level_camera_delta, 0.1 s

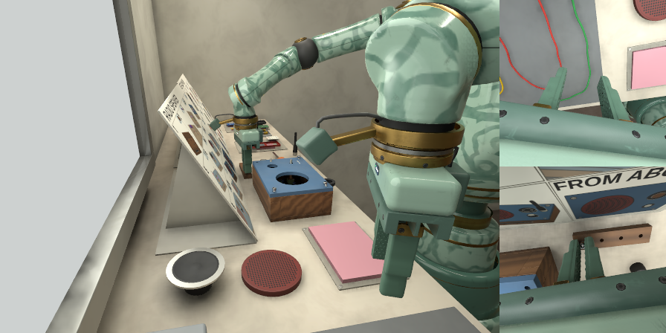R -15 315 784, 0 100 -1, -27 1 96, 8. L 138 210 243, -1 100 0, 24 0 97, 44. Base. Camera 1145, -1 37 93, 100 3 0

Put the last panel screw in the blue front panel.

R500499500500500500492 L500500500 B500500500
